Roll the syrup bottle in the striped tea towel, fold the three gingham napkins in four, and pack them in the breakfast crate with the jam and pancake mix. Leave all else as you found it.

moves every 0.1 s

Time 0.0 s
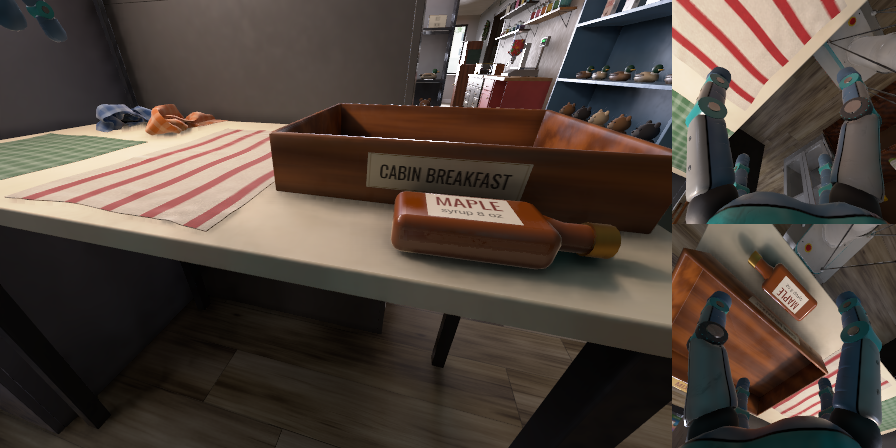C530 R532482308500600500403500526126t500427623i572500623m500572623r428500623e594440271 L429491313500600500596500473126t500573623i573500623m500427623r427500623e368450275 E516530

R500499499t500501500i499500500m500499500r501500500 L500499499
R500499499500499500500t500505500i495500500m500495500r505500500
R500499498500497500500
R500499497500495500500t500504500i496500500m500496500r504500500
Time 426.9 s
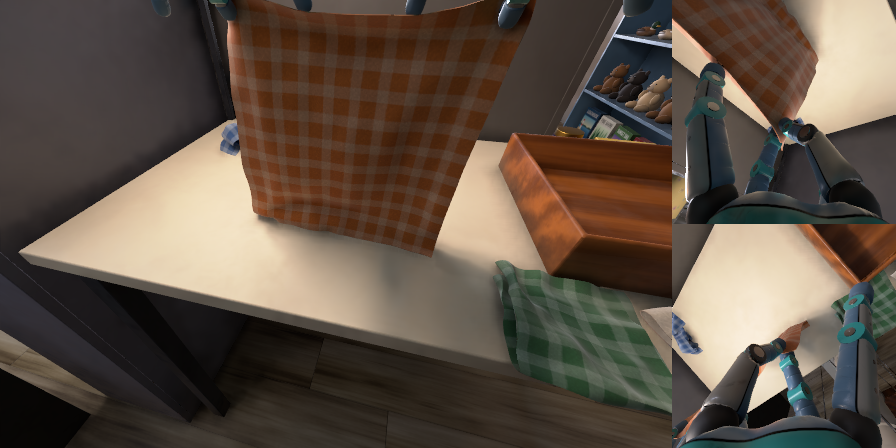C540 R538500319509593537478538410000t500494625i583500619m500502626r425500622e597431268 L477501335509593536478537410000t500501624i578500621m500494627r424500622e413414293 E514540

R502509509 L502509509
R502510509 L502510509
R503510510 L502510510
R503510510 L502510510
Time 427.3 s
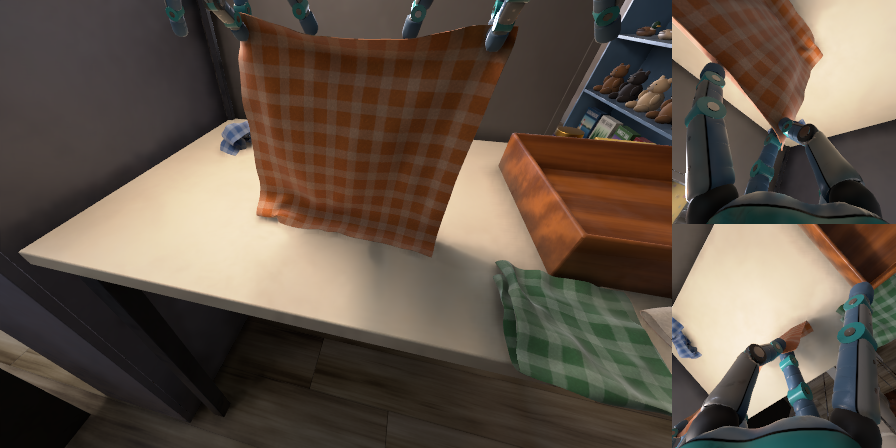C540 R539505324509593537478538410000t500494625i583500619m500502626r425500622e596435270 L478506339509593536478537410000t500501624i578500621m500494627r424500622e416417296 E514540

R503510510 L502510511
R502510510 L502510511
R502511510 L502511510
R503511510 L503511510
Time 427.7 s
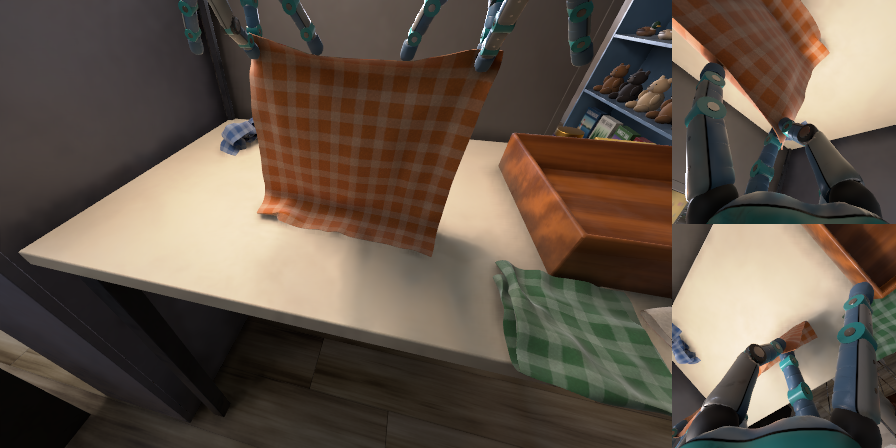C540 R541510329508593537478538410000t500494625i583500619m500502626r425500622e595439272 L479511344510593536478537410000t500501624i578500621m500494627r424500622e418421300 E514540

R503511510 L503511510
R502511511 L502510511501500500500
R502511510 L502510510
R502510509e495507504 L502510510
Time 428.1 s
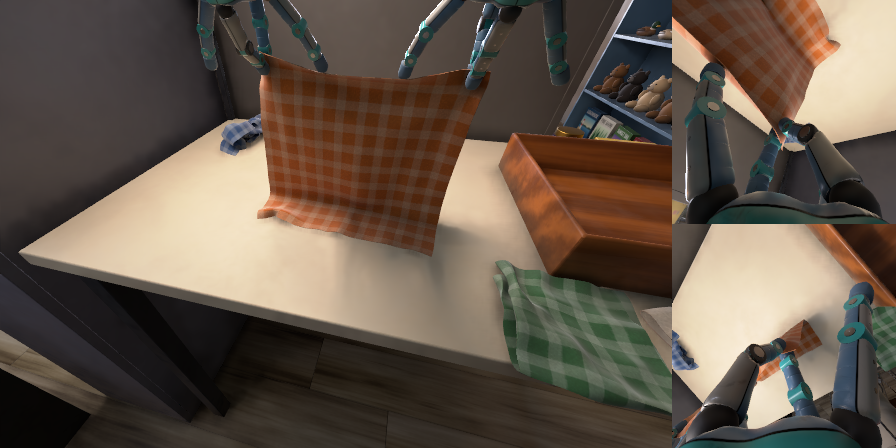C540 R542515333509593537478538410000t500494625i583500619m500502626r425500622e594443274 L480516349509593536478538410000t500501624i578500621m500494627r424500622e421425303 E514540

R503510509e496506503 L502510509
R502510509 L502510509
R502510508 L502510508
R502510508 L502509508e509507505
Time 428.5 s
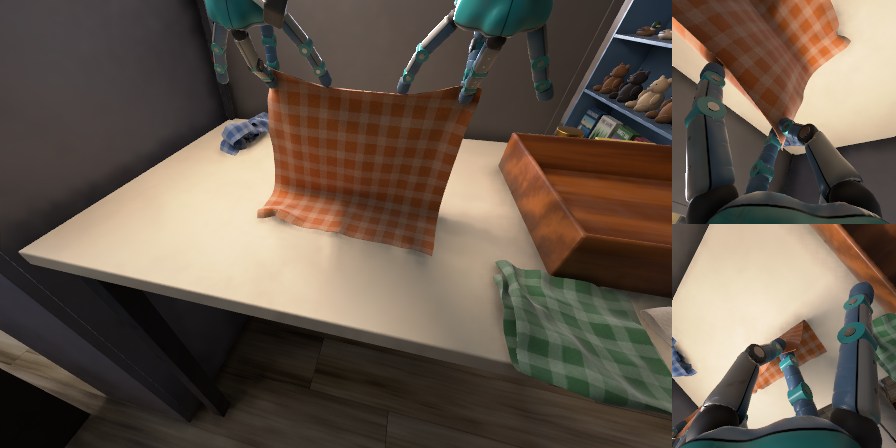C540 R543520338509593537478538410000t500494625i583500619m500502626r425500622e592446276 L481521353510593537478538410000t500501624i578500621m500494627r424500622e424429306 E514540

R502510508 L502510508
R502509508 L502509508
R502509508 L501510508
R502510507 L501510508500499500500
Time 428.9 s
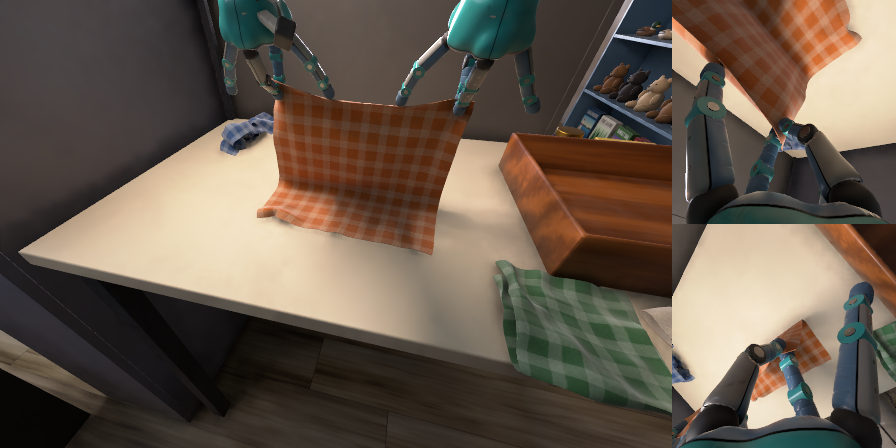C540 R544525342508593537478538410000t500494625i583500619m500502626r425500622e591451277 L482526357510593536478538410000t500501624i578500621m500494627r424500622e427432308 E514540

R502510507 L502509507
R502510507 L502509507
R502509507 L501509507
R502509506 L501510507
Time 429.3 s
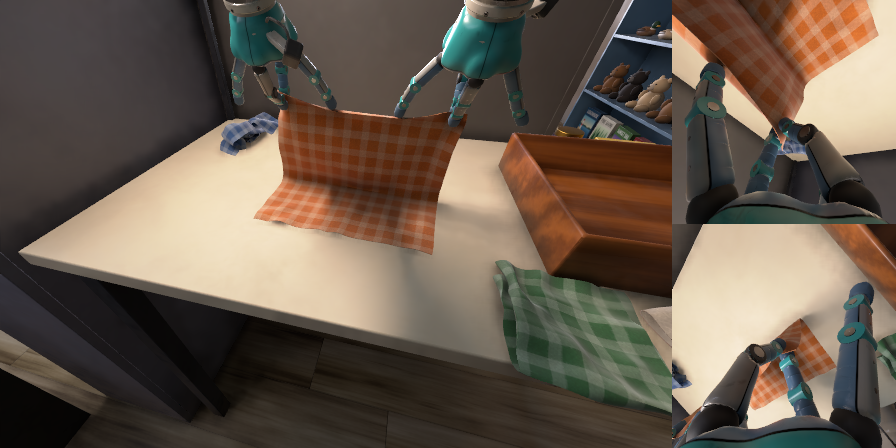C540 R544530345508593537478538410000t500494625i583500619m500502626r425500622e589455278 L483531360509593536478537410000t500501624i578500621m500494627r424500622e429437310 E514540

R502509506 L502508506
R501505503 L501505503
hold
R500498499
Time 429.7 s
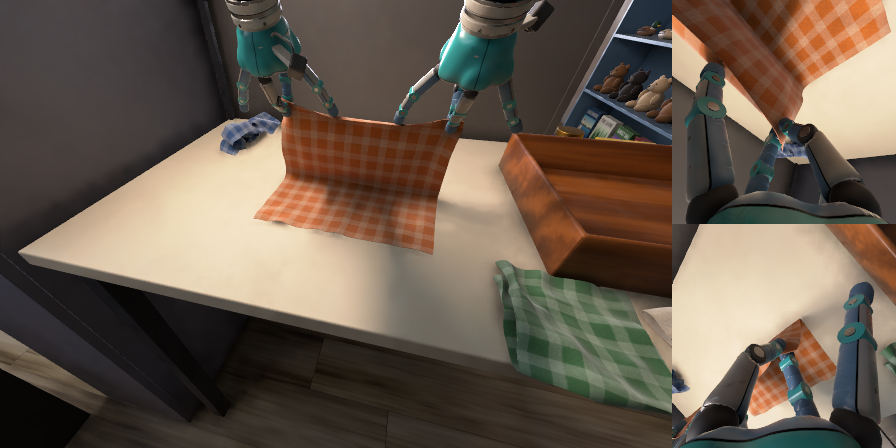C540 R545533347508593537478538410000t500494625i583500619m500502626r425500622e588457279 L484534362509593536478538410000t500501624i578500621m500494627r424500622e430439311 E514540

L499498499
hold
hold
hold
L499498500
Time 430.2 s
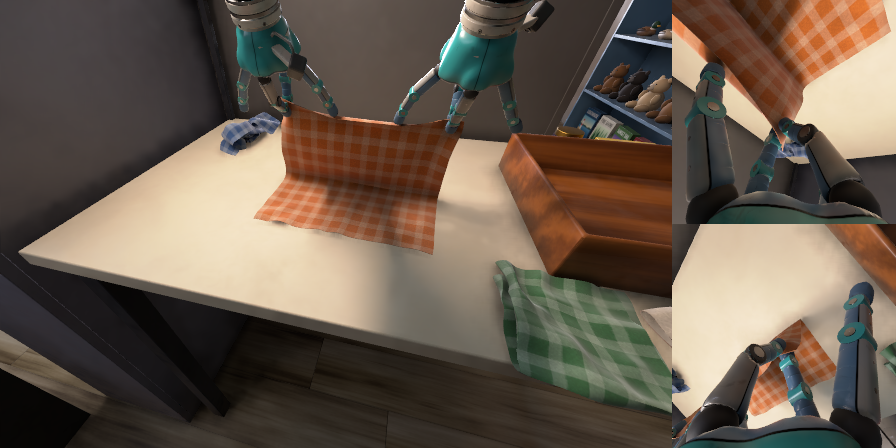C540 R545533347508593537478538410000t500494625i583500619m500502626r425500622e588457279 L484534362509593536478538410000t500502624i578500621m500494627r424500622e430439311 E514540

hold
hold
hold
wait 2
R499502499 L499502499
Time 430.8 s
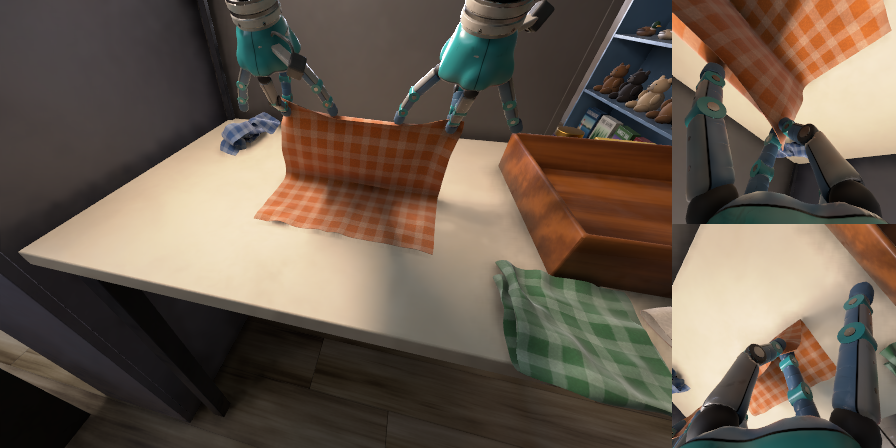C540 R545533347508593537478538410000t500494625i583500619m500502626r425500622e588457279 L484534363509593536478538410000t500502624i578500621m500494627r424500622e430439311 E514540

R498505499 L499506500
R498507498 L498508500
R498507498 L498507500
R498508497 L499506500
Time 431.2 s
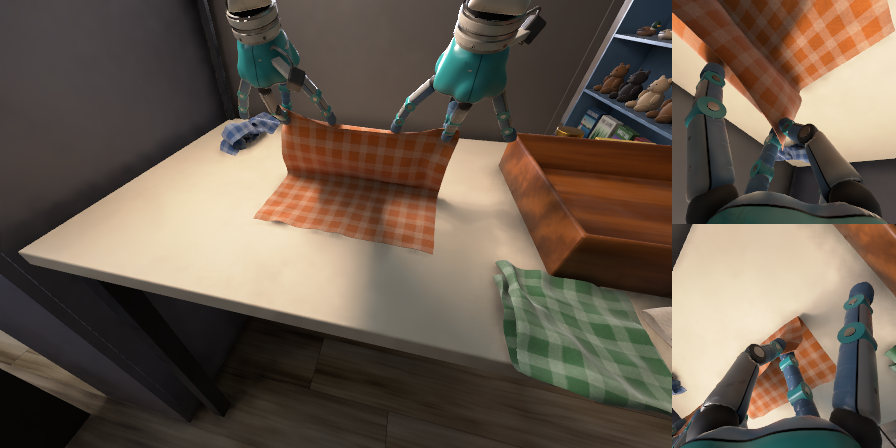C540 R544536347508593537478538410000t500494625i583500619m500502626r425500622e588459279 L483538363509593536478538410000t500502624i578500621m500494627r424500622e430441312 E514540

R498507496 L499506500
R497507494 L498507498500500501500
R496507493499501500500 L496507495499501501500
R496507490 L496507492
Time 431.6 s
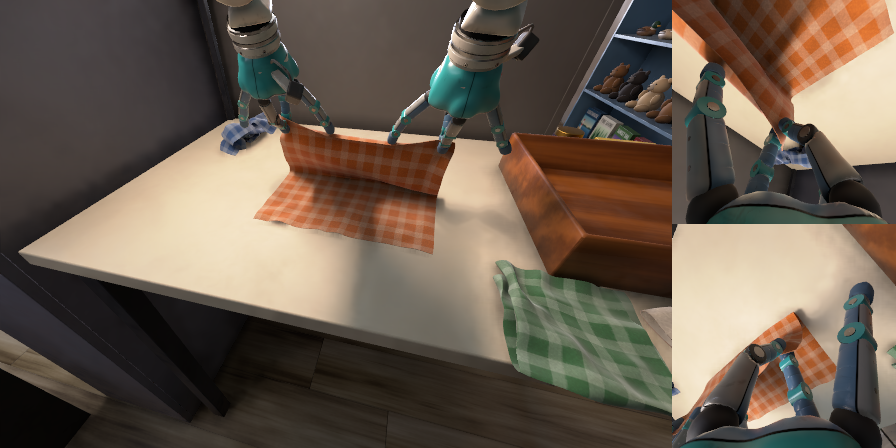C540 R543540344509593536477537410000t500494625i583500619m500502626r425500622e587461279 L482541362509593535477537410000t500501624i578500621m500494627r424500622e431443312 E514540

R495507488499501500500e498498500 L495507490499500500500
R495507486499501501500e500499500 L495507488499500501500e492506501
R495506485499501501500 L495507487
R495507485499501501500 L495508487499501500500
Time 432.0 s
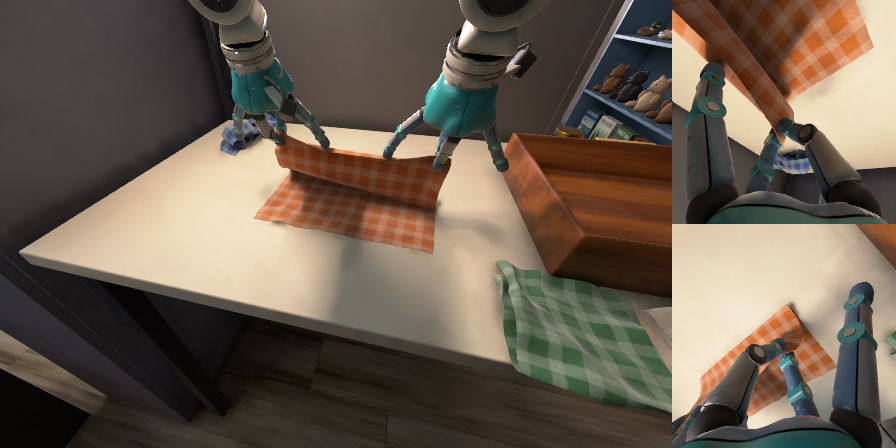C540 R541544339508593535476536410000t500494625i583500619m500502626r425500622e587461279 L480545357508594534477535409000t500501624i578500621m500494627r424500622e428445313 E514540

R496507487 L496507487499501500500
R496507488499501500500 L496507489
R496507489498501500500 L496507490499500501500
R496508489 L496508490499501501500
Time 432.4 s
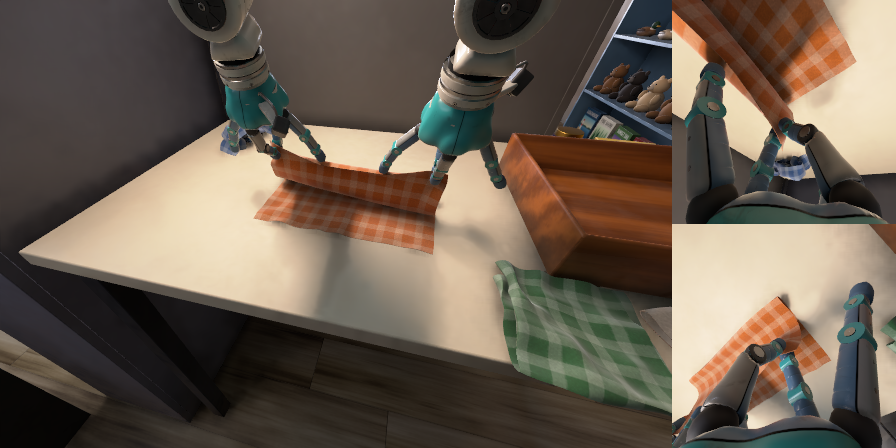C540 R539548334508594533475534409000t500494625i583500619m500502626r425500622e587463279 L479549352508594533475534409000t500501624i578500621m500494627r424500622e427446313 E514540

R496507489499500501500 L496508491499501501500
R496507490 L496507491
R497507491499501500500 L496507491499501500500
R496508490499501500500 L496507491499501500500
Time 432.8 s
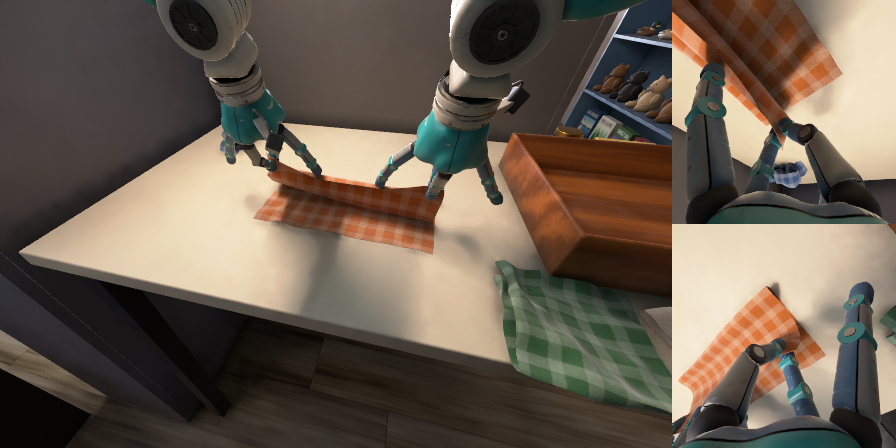C540 R537551330508595532474533409000t500494625i583500619m500502626r425500622e587465280 L477553349508595531474532409000t500501624i578500621m500494627r424500622e427448313 E514540

R496507490499501501500 L497507491499501501500e495508501
R497507491 L497507491e492510501
R498507492 L497507492499501501500e493510501
R498504494 L498504495
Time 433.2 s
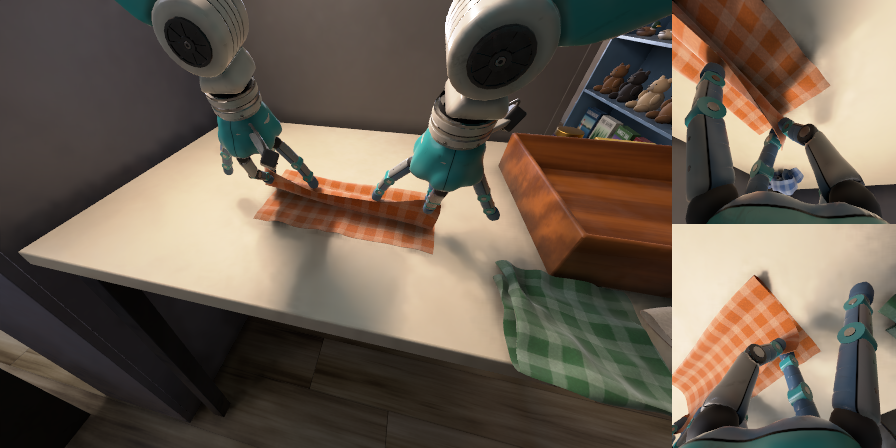C540 R536555327507595531473532409000t500494625i583500619m500502626r425500622e587467280 L476556346507595530472531409000t500501624i578500621m500494627r424500622e424451313 E514540

L499501498500500500500
hold
hold
hold
R500502497499500500500 L499501497
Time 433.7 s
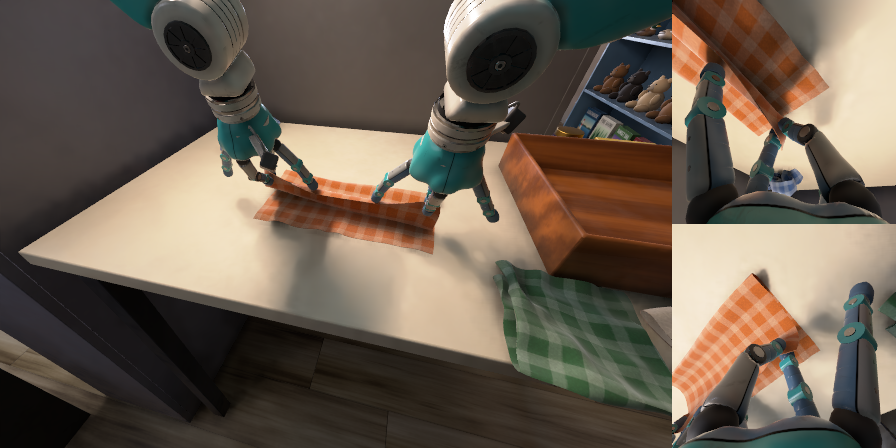C540 R536555326507595531473532409000t500494625i583500619m500502626r425500622e587467280 L476556345507595530472531409000t500501624i578500621m500494627r424500622e424452314 E514540

R500505495498499500500 L499505494499499500500
R500507494 L499507492498498500500
R500506494499499500500 L500506492498498500500
R500506494498499500500 L500505493
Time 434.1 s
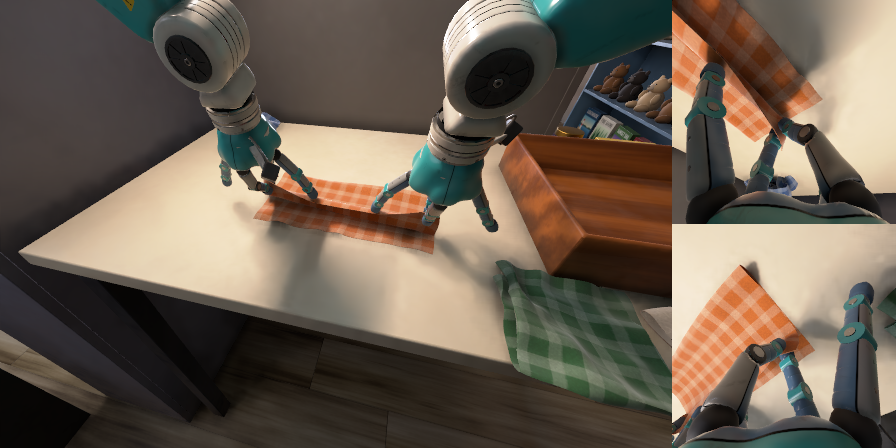C540 R536558324506596529475529408000t500494625i583500619m500502626r425500622e587469279 L476560343507596528475529408000t500501624i578500621m500494627r424500622e424454314 E514540

R500505495498499500500 L499505494499499500500
R500505496499499500500 L499505495
R500505497 L499505495
R500504496 L499505495
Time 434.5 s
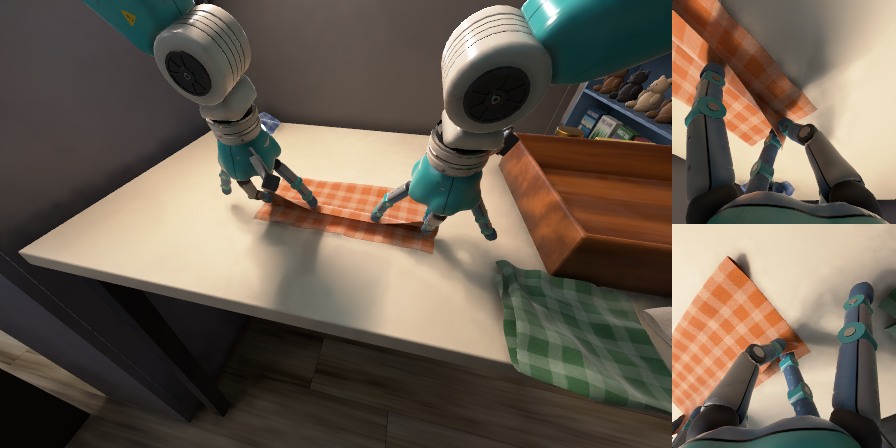C540 R536561323506596527476528407000t500494625i583500619m500502626r425500622e587471279 L476562341507596527475528407000t500501624i578500621m500494627r424500622e424456314 E514540

R500504496 L499504496
R500504497 L500503497
R500503498 L500503497
hold
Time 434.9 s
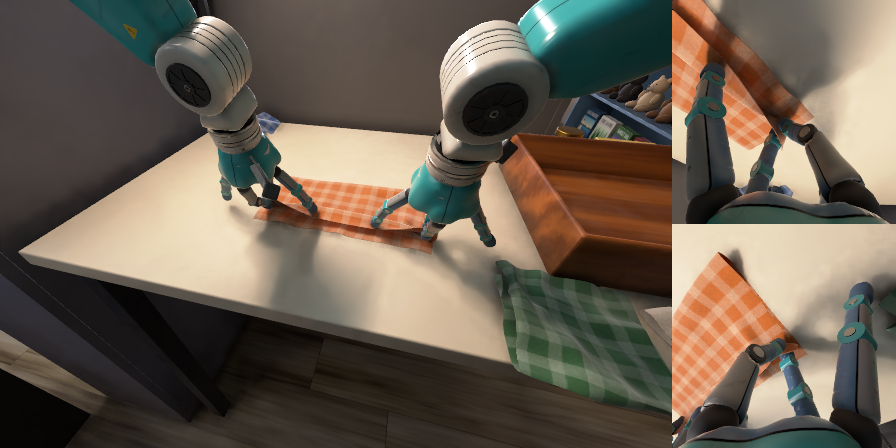C540 R536563322506596527476528407000t500494625i583500619m500502626r425500622e587472279 L476564340507596527475528407000t500501624i578500621m500494627r424500622e425458314 E514540

hold
R500499499 L499499499
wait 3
Rt500516490i503500498m500477486r498500499 Lt500486491i501500499m500524484r498500499
Rt500505494i504500497m500493494r490500495 Lt500499496i508500495m500510491r490500495
Rt500491498i509500494m500513499r487500493 Lt500515500i511500493m500492496r488500493
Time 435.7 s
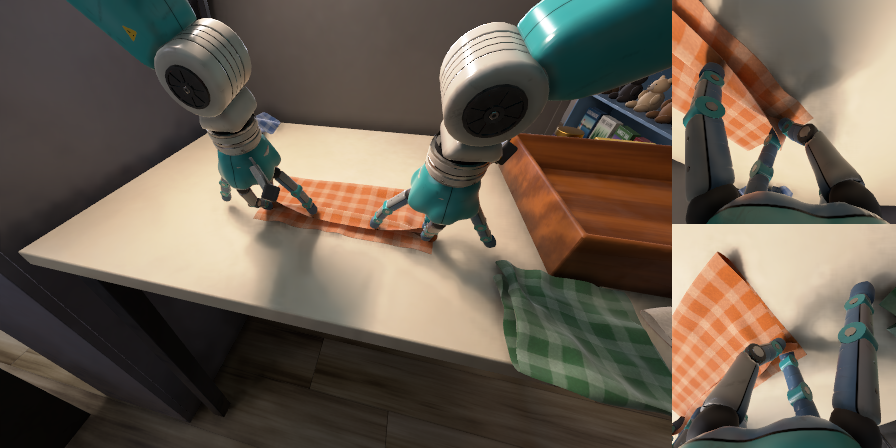C540 R536563322506596527476528407000t500493625i584500618m500502626r422500621e587472279 L475565339507596527475528407000t500501624i579500620m500493627r422500621e424458314 E514540

Rt500488498m500521499r484500490 Lt500517500i511500493m500487497r484500489
Rt500486499i508500494m500520496r487500491 Lt500518500i511500492m500486497r488500491
R499498499t500492500m500514498 Lt500510499i509500493m500489499r490500492
Rt500497500m500505499r495500496 Lt500503500m500495500
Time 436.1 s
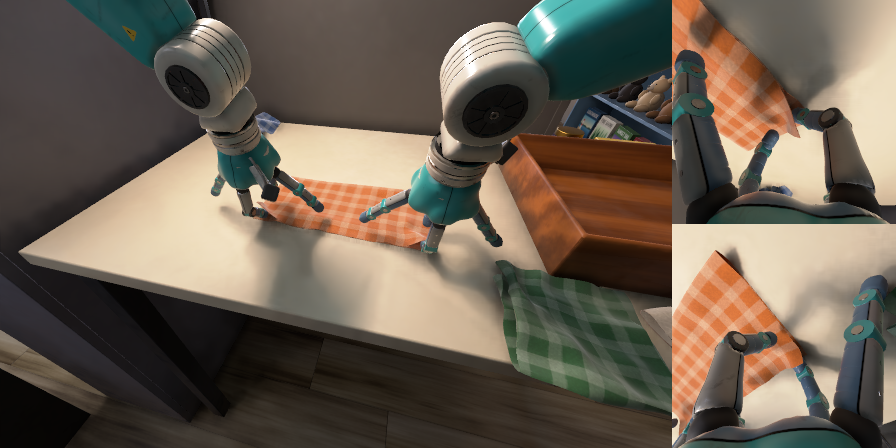C540 R536563322506596527476528407026t500480623i590500614m500519623r406500610e587472279 L475565340507596527475528407025t500520623i592500612m500482622r407500611e424458314 E514540

Ri503500497 Li504500497
Rt500501500i503500497m500499500 Lm500500501
R500499498m500499500 L500498498
R499499497
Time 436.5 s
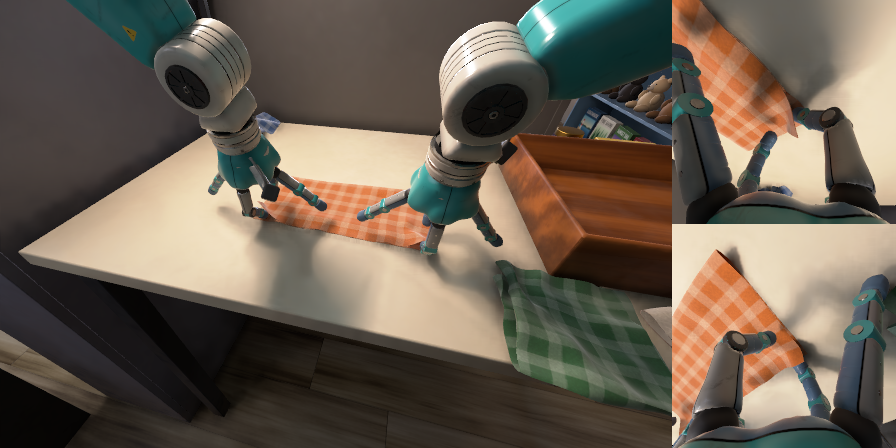C540 R536563322506596527476528407027t500480623i590500614m500520623r404500609e587472279 L475565339507596527475528407026t500520623i596500608m500480623r404500609e424458314 E514540

L500498497
R499498497 L499498497
R500498497 L499498497
R500497496e498495501 L499498496
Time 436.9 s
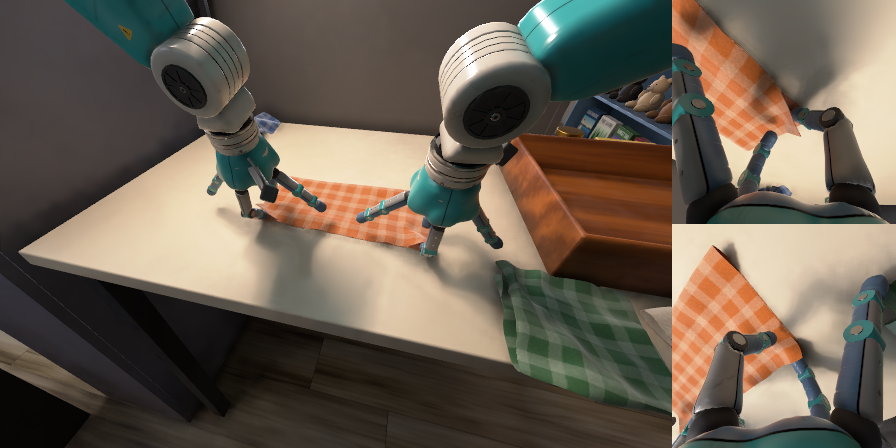C540 R536563321506596527476528407026t500480623i590500614m500520623r404500609e587472279 L475564338507596527475528407026t500520623i596500609m500480623r404500608e424458314 E514540

R499497495e498495501 L499497495
R498496494 L498496494
R499495494 L498495494
R499493495 L499494495
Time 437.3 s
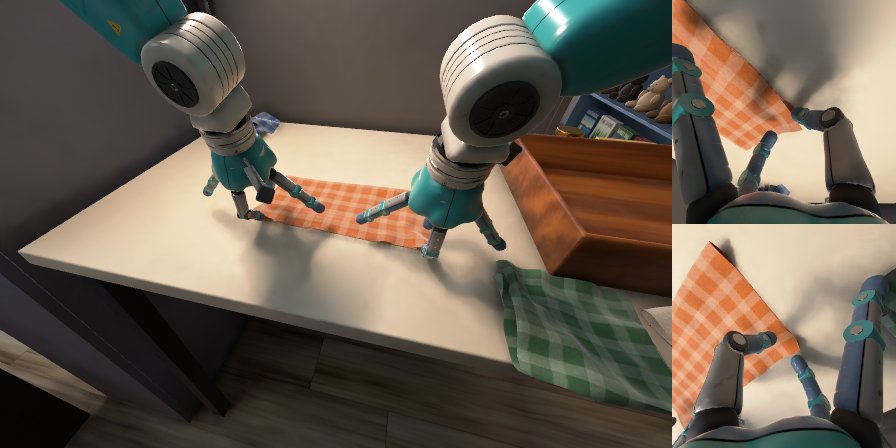C540 R535562319506596527476528407026t500480623i590500614m500520623r404500609e587470279 L475563336507596527475528407026t500520623i596500609m500480623r404500608e423457314 E514540

R498492495 L500492495
R498490496 L499490496
R499489496 L499488496
R500487496 L499487496
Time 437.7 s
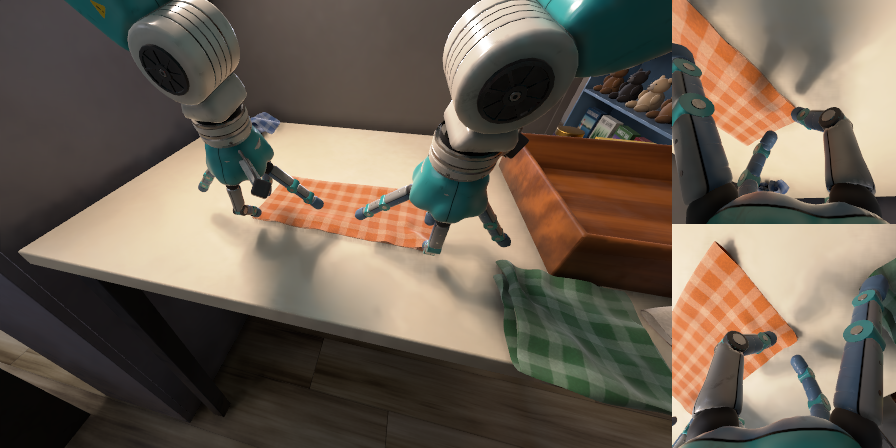C540 R535559317506596527476528407026t500480623i590500614m500520623r404500609e588467279 L474560335507596527475528407026t500520623i596500609m500480623r404500608e422454313 E514540

R500486497 L500486497
R500485497 L500485497
R501484497 L499484498
R502483497 L499483498
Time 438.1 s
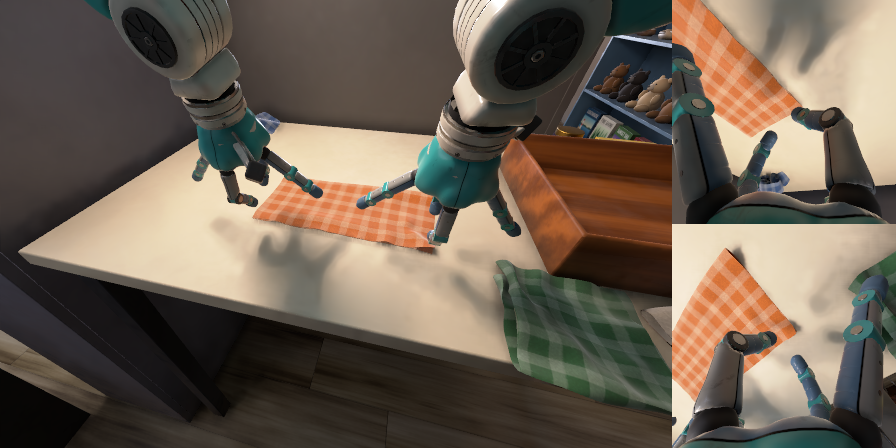C540 R535553316506596527476528407026t500480623i590500614m500520623r404500609e589463279 L474554334507596527475528407026t500520623i596500609m500480623r404500608e420450312 E514540

R502482497 L500482498
R501485498 L500485498e500488497
R500492499
R500497499 L500497499
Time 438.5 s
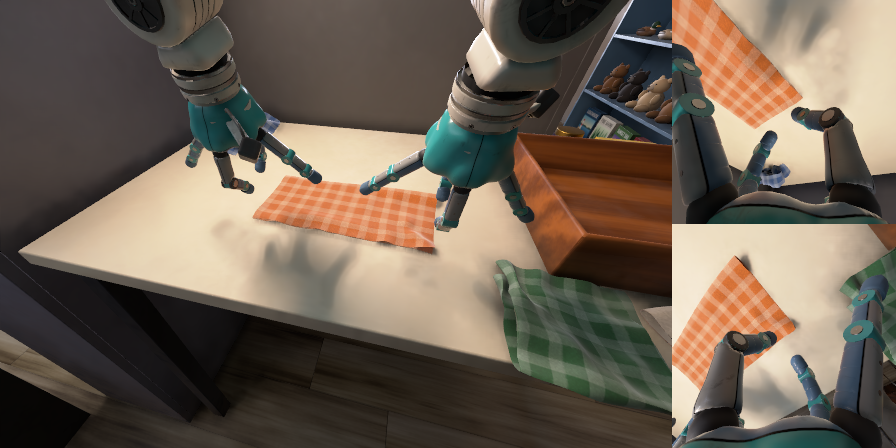C540 R536547316506596527476528407026t500480623i590500614m500520623r404500609e591459278 L474549334507596527475528407026t500520623i596500609m500480623r404500608e419445311 E514540

hold
hold
R505494497 L504498501498494499500t500508500m500492500
R509489494 L508498503497487498500t500516500m500484500
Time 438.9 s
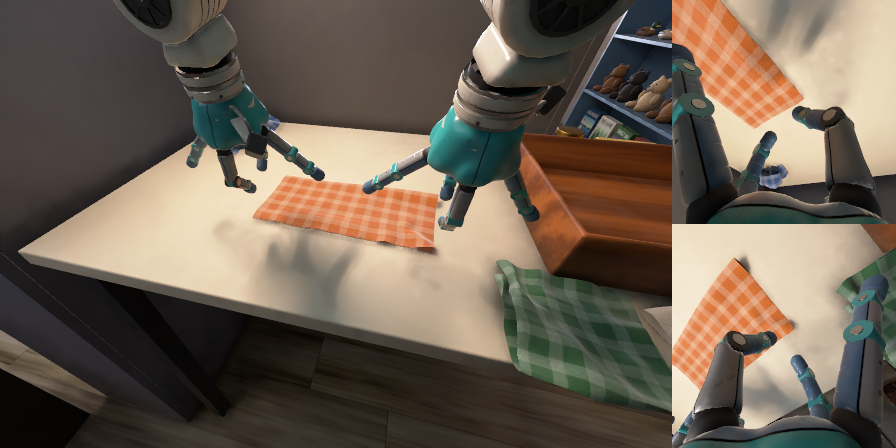C540 R537546315506596527476528407026t500480623i590500614m500520623r404500609e592459278 L475548334506596526481526405032t500523623i596500609m500477623r404500608e420445311 E514540

R511488493 L510498503497485497500t500524500m500476500
R512489493 L510497503497485497500t500527500m500472500
R511488493 L510497503497485497500t500528500m500471500
R511488493 L511498503497485498500t500520499m500478499
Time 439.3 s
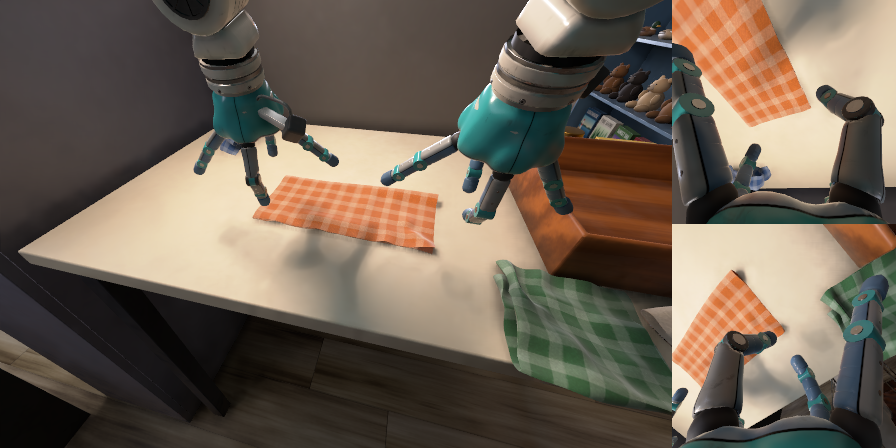C540 R542541312506596527476528407026t500480623i590500614m500520623r404500609e597455276 L480548336504597523504522403095t500555624i596500609m500447624r404500608e423447312 E514540

R512489492 L511498503497485498500
R512490492 L511498502496485497500m500494499
R512490493 L510498502497485497500
R512490493 L510498503497486497500t500501500
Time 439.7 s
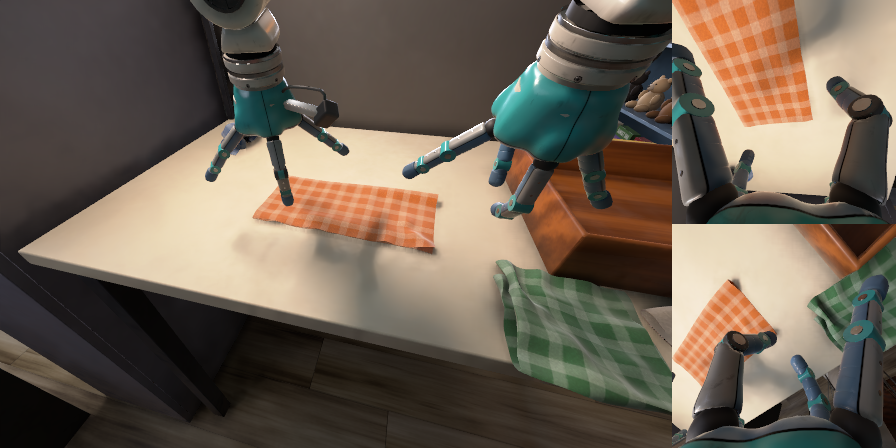C540 R547538310506596527476528407026t500480623i590500614m500520623r404500609e603451273 L484548337503598519527517405111t500562623i596500609m500438623r404500608e426449313 E514540

R512490492 L511498503497486497500
R512491492 L511499502497485498500
R513491493e510490492 L511499502497485498500
R513492493 L511498502497485497500
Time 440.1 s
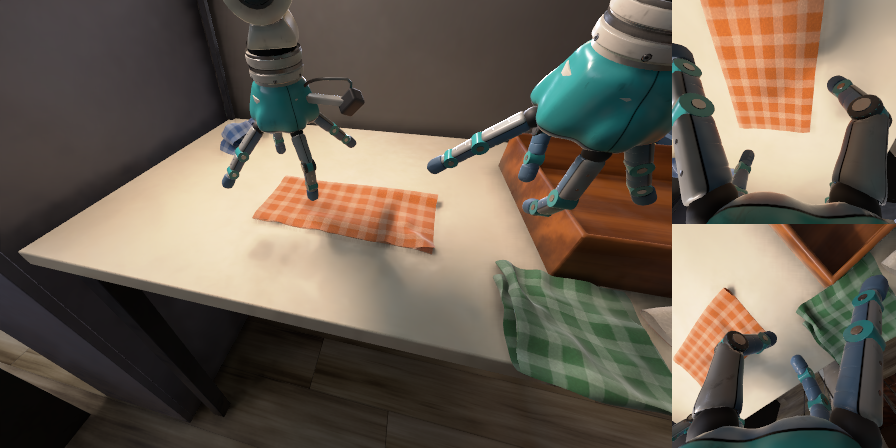C540 R553534307506596527476528407026t500480623i590500614m500520623r404500609e608448269 L489548339503599515548511413112t500563623i596500609m500438623r404500608e430452314 E514540

R513492492 L511499502497485498500
R514493492 L513500502497485499500
R515492492 L515501502497485499500
R516492492 L515502502497486500500
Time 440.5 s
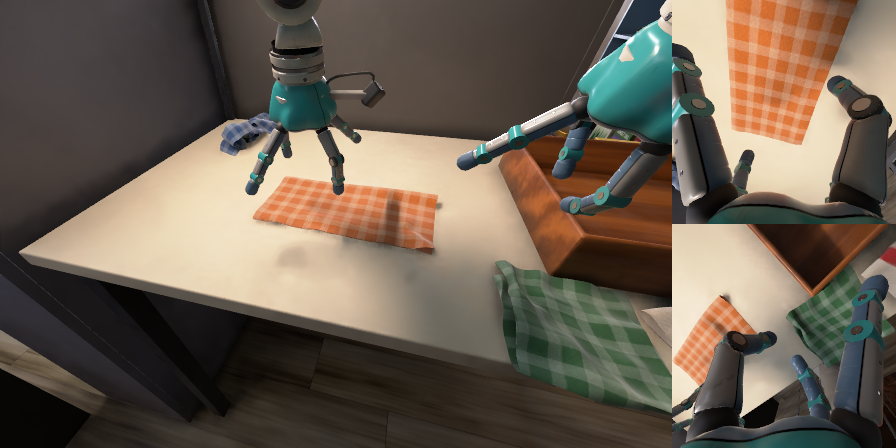C540 R559532304506596527476528407026t500480623i590500614m500520623r404500609e613445265 L495549340502599510566507425112t500563623i596500609m500438623r404500608e435454315 E514540

R515492491 L515504502497486500500
R516493491 L516504502498485499500e519508500
R516493491 L516505502498485499500e519507499
R516493492 L515505503498485500500
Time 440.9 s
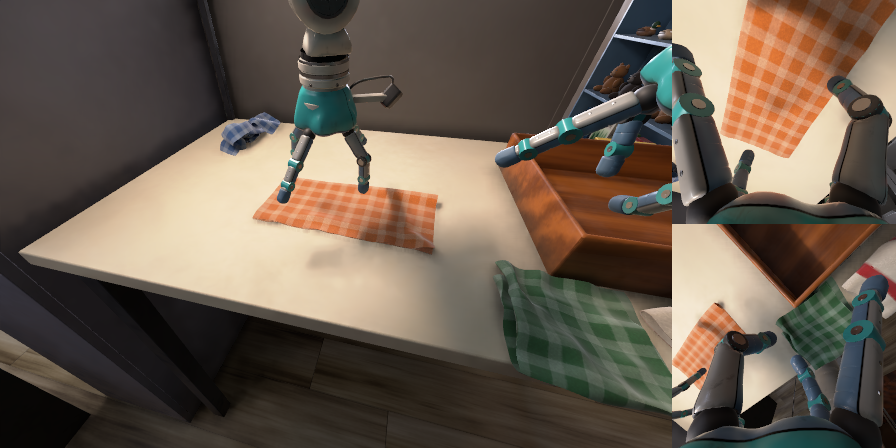C540 R566529300506596527476528407026t500480623i590500614m500520623r404500609e619443259 L502552341500600507581504442112t500563623i596500609m500438623r404500608e443458315 E514540

R515493492 L514507502497485500500
R515494492 L513507501497485499500
R514495492 L511508501497485499500
R513495492 L509507501498486499500
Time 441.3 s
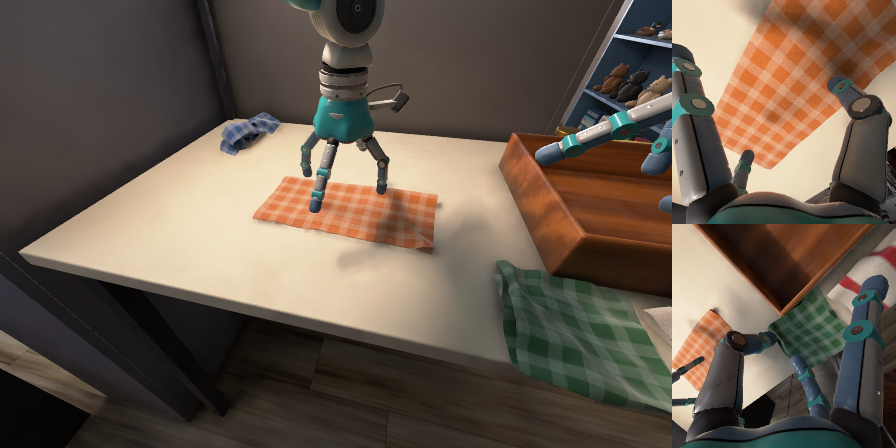C540 R572527297506596527476528407026t500480623i590500614m500520623r404500609e625441253 L507555342500600503592501461112t500563623i596500609m500438623r404500608e449463314 E514540

R512496493 L507507501498486500500
R510497494 L504508500498486500500
R509497494 L501508500499491500500
R508497494 L500508500
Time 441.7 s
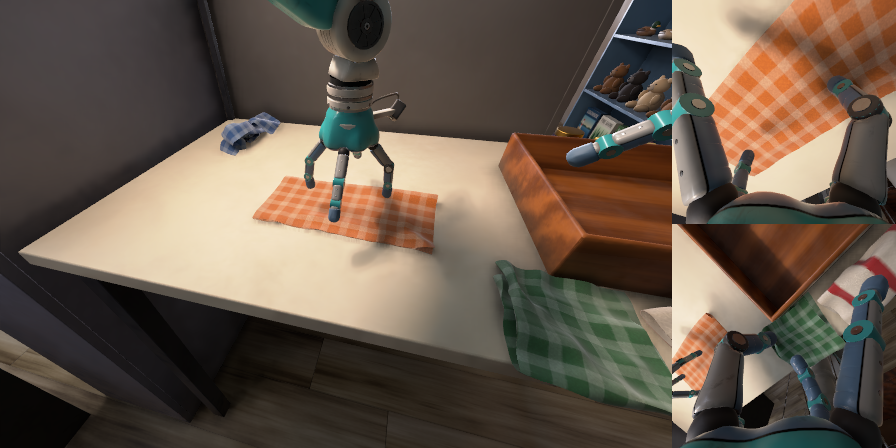C540 R577526295506596527476528407026t500480623i590500614m500520623r404500609e628441248 L509559342500600500597500476112t500563623i596500609m500438623r404500608e453468313 E514540

R508497495 L499508499
R507498495 L500509499
R506498496 L500509500
R505499496 L500509499
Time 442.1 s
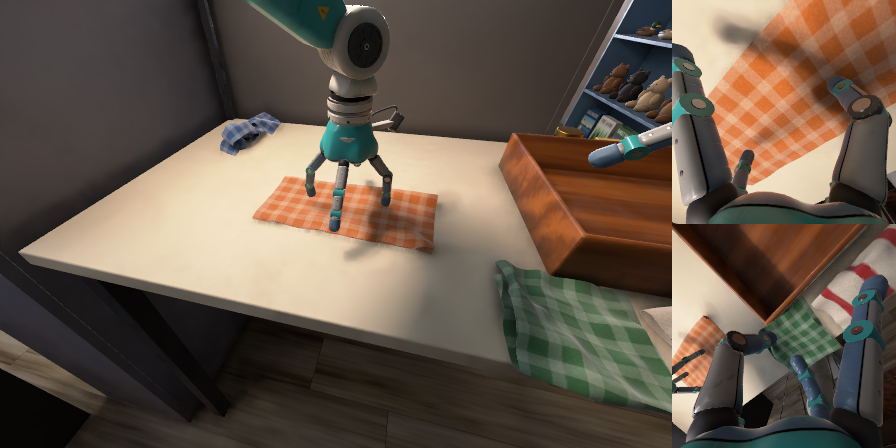C540 R580526294506596527476528407026t500480623i590500614m500520623r404500609e631440245 L509564342500600500597500476112t500563623i596500609m500438623r404500608e454471313 E514540

R503499497 L499505499
hold
hold
L500499499
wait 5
L500499499
L500500499
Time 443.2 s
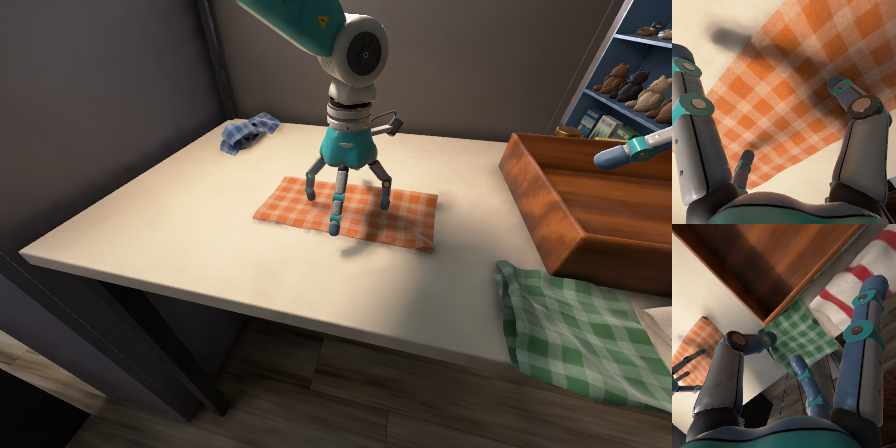C540 R581526293506596527476528407026t500480623i590500614m500520623r404500609e631440244 L509565342500600501597500476112t500563623i596500609m500438623r404500608e454472313 E514540

L500501499
hold
L500500499
L500500499
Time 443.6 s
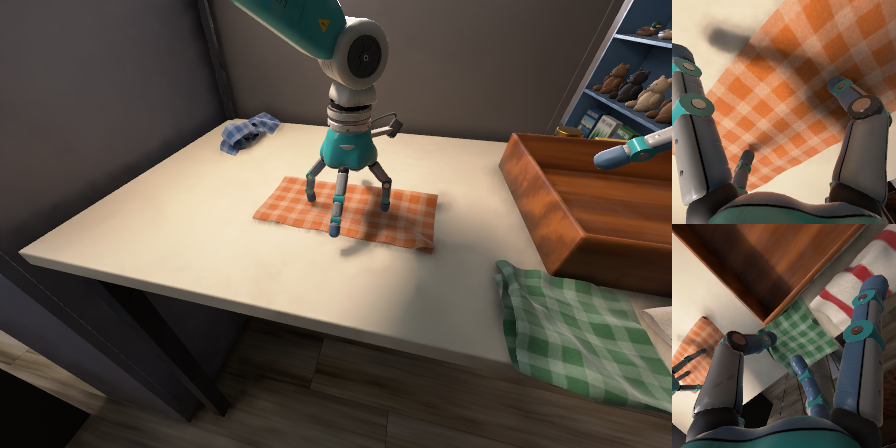C540 R581526293506596527476528407026t500480623i590500614m500520623r404500609e631440244 L509566342500600501597500476112t500563623i596500609m500438623r404500608e454473313 E514540

L500501499
L500501499
hold
hold
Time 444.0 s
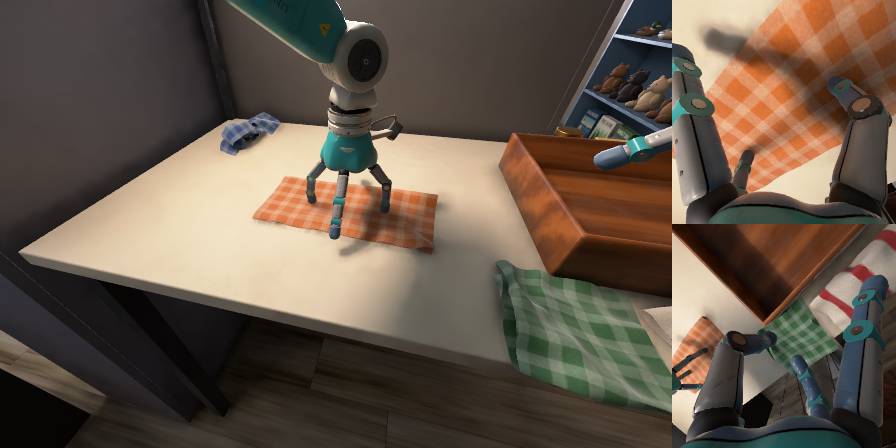C540 R581526293506596527476528407026t500480623i590500614m500520623r404500609e631440244 L509566342500600501597500476112t500563623i596500609m500438623r404500608e454474312 E514540

hold
L500499498500497500500
L501500496499492500500
L503500494499488500500
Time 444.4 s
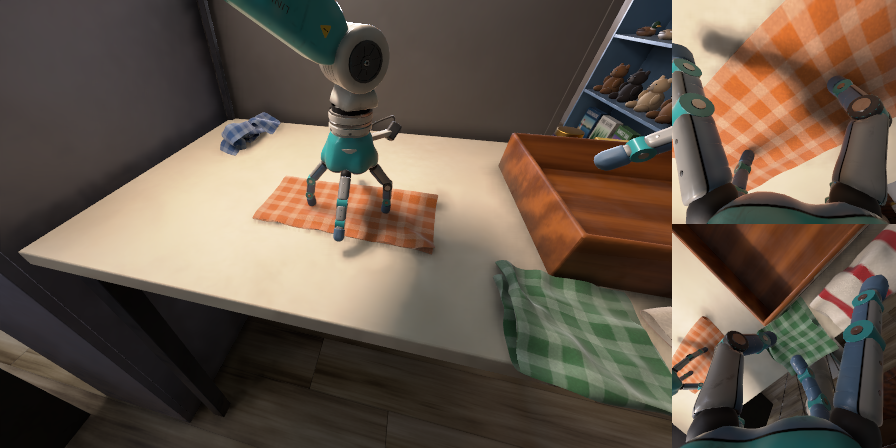C540 R581526293506596527476528407026t500480623i590500614m500520623r404500609e631440244 L509567341500600500599500484112t500563623i596500609m500438623r404500608e455474312 E514540

L503500494500487500500
L503500494500487500500
L503500494500487499500
L503500494500487499500
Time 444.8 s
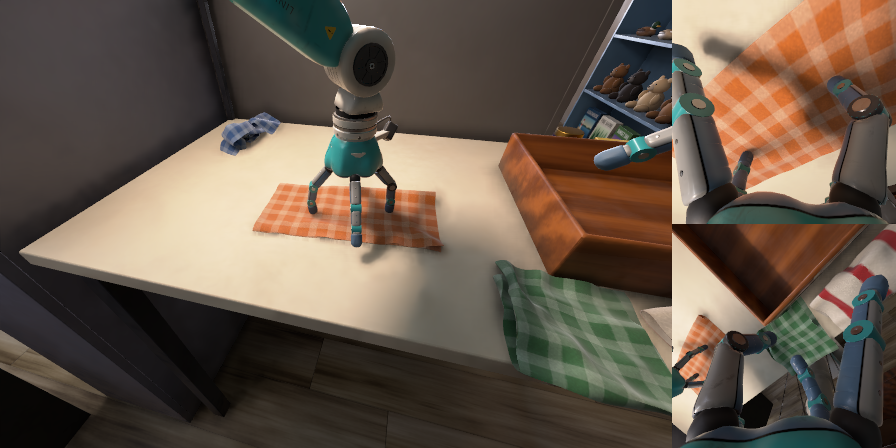C540 R581526293506596527476528407026t500480623i590500614m500520623r404500609e631440244 L511567339500600500600500503114t500563623i596500609m500436623r404500608e456473312 E514540

L503500494500487500500
L503500493500487500500m500502501
L503500493500487499500
L503500493500487499500m500503501
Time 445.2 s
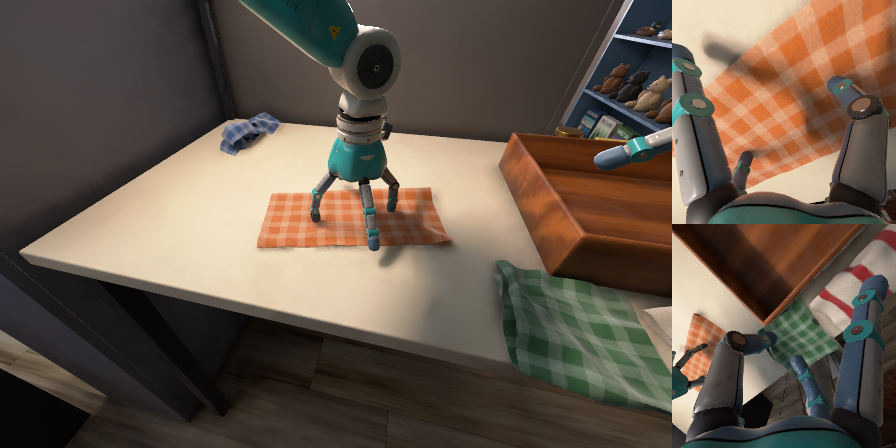C540 R581526293506596527476528407026t500480623i590500614m500520623r404500609e631440244 L512567337500600500598500522114t500563623i596500609m500435623r404500608e457472312 E514540

L503500493500487500500
L504500493500487500500m500504501
L504500493500487499500m500504501
L504500493500487499500m500504501
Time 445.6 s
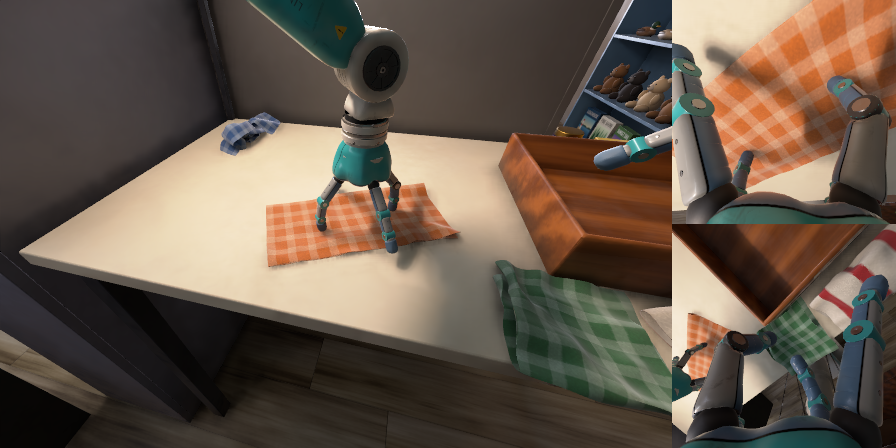C540 R581526293506596527476528407026t500480623i590500614m500520623r404500609e631440244 L513567334500600500591500540113t500563623i596500609m500436623r404500608e458471312 E514540

L504500493500487499500
L504500493500486499500m500504501
L504500493500486499500
L504500493500487500500
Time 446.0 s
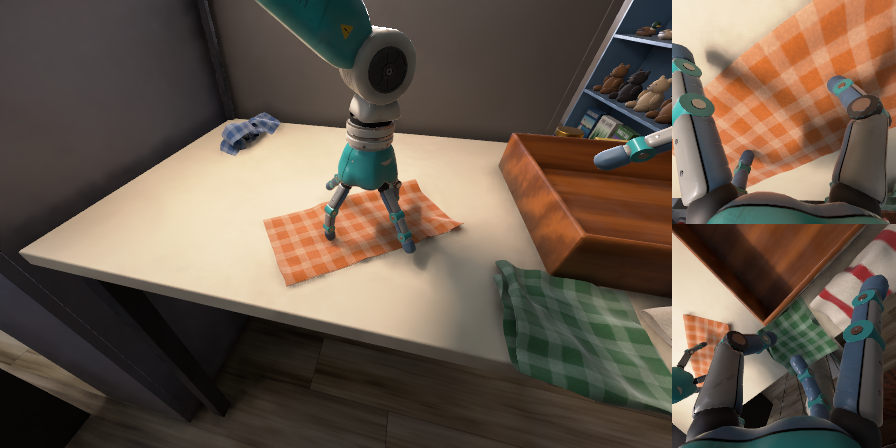C540 R581526293506596527476528407026t500480623i590500614m500520623r404500609e631440244 L515567332500600500582500558112t500563623i596500609m500437623r404500608e460470311 E514540

L504500492500487500500
L504500492500487499500
L505500492500487499500
L505500493500487500500
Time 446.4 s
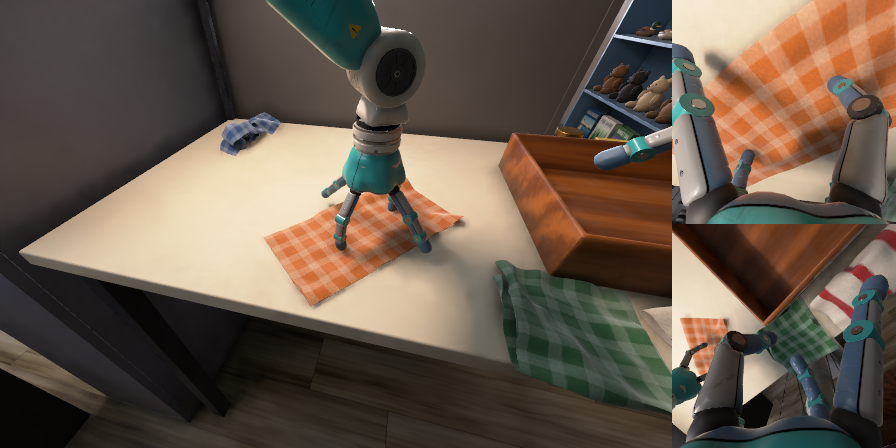C540 R581526293506596527476528407026t500480623i590500614m500520623r404500609e631440244 L517567329500600499569501572111t500563623i596500609m500438623r404500608e462469311 E514540

L505500492500488500500m500502501
L505500492501488499500
L505500491500487499500m500501501
L505500491500487500500
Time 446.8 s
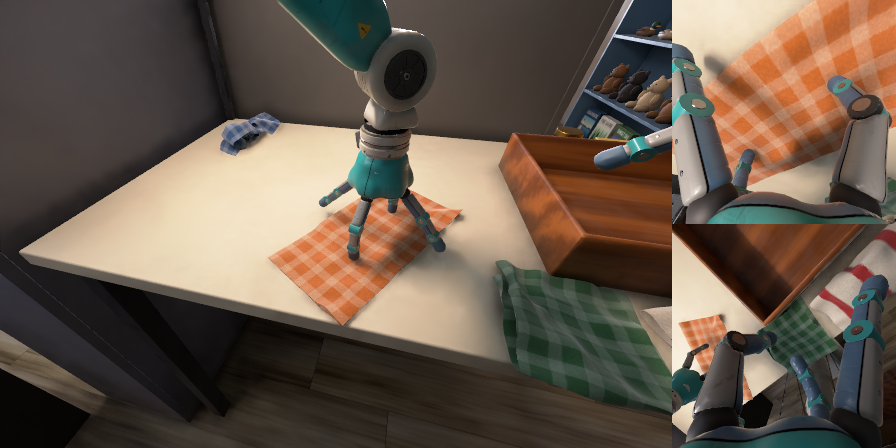C540 R581526293506596527476528407026t500480623i590500614m500520623r404500609e631440244 L519567326500600499554501584111t500563623i596500609m500438624r404500608e464468310 E514540

L506500492500487500500
L505500492501487500500m500501500
L504500492501487500500
L504500492500488500500
